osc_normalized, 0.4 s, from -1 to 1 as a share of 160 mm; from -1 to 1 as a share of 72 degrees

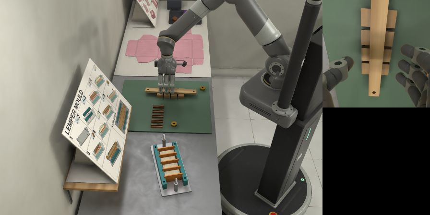R 548 245 79, 0 0 -100, -64 77 0, 82, tips 0 -54 176, 30 51 178, 0 51 178, -30 51 178. Base. Camera -471 1307 1269, 52 -52 -68, -72 -70 -2

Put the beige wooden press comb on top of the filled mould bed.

[0.001, 0.001, -0.027, 0.000, 0.000, 0.000, -0.08, 0.000, 0.000, 0.000, 0.000, 0.000, 0.000, 0.000, 0.000, 0.000, 0.000, 0.000, 0.000, 0.000, 0.000, 0.000]
